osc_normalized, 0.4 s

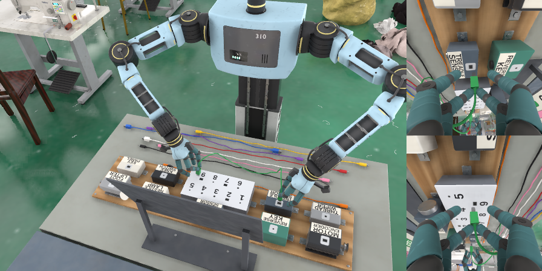R 409 -138 133, 1 42 -91, -100 1 -1, 44, tips 19 -30 131, 19 30 131, -19 10 129, -19 -8 127. L 427 215 125, 9 -42 -90, 100 -1 10, 44, tips 19 30 131, 19 -30 131, -19 -8 130, -19 11 132. Base. Camera 1119 225 1085, -65 -29 -70, -33 94 -7

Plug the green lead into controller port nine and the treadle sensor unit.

[0.007, 0.031, -0.078, 0.108, 0.108, 0.091, 0.22, 0.000, 0.000, 0.000, 0.000, 0.000, 0.000, 0.000, 0.000, 0.000, 0.000, 0.000, 0.000, -0.021, -0.009, -0.139, -0.006, 0.059, 0.028, 0.21, 0.000, 0.000, 0.000, 0.000, 0.000, 0.000, 0.000, 0.000, 0.000, 0.000, 0.000, 0.000, 0.000, 0.000, 0.000]
